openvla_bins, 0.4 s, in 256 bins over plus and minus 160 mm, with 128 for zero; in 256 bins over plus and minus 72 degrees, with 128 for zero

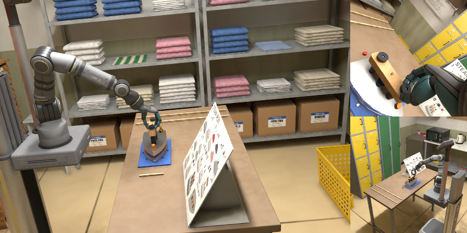R -102 41 1513, 7 93 36, 98 -14 16, 19, tips 10 23 104, 20 54 105, 5 55 105. Base. Camera 728, -9 -93 -36

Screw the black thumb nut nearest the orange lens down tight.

128 128 127 133 182 149 12 129 127 128 128 128 128 128 128 128 128 128 128
